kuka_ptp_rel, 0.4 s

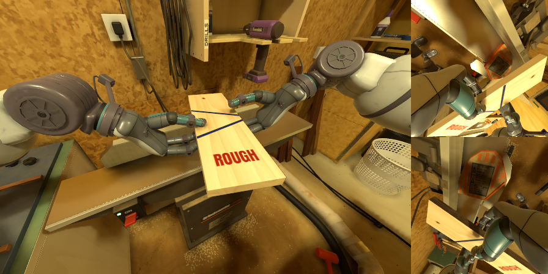R joints 117 65 -72 119 133 -66 128, 588 -78 1061, -21 98 0, 0 0 -100, 50, tips 21 23 154, 30 93 155, 6 93 154. L joints 114 68 -69 142 101 -44 173, 529 16 1055, 19 -98 5, -3 5 100, 13, tips 22 -40 153, 29 -73 155, 5 -72 154. Torso joints 301. Base. Head 0 40. Camera 258 0 1260, 77 0 -64, 0 -100 0

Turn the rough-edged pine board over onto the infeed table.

R: PTP_REL {A1 0.07, A2 3.26, A3 0.11, A4 -2.65, A5 2.37, A6 -4.18, A7 -5.23}
R: GRIP(50.4)
L: PTP_REL {A1 0.18, A2 -0.13, A3 0.06, A4 0.06, A5 -0.09, A6 -0.11, A7 0.29}
L: GRIP(0.1)
L: SET_thumb({thumb_x -1.5, thumb_y 0.3, thumb_z -0.2})
SET_torso({t1 -0.9})
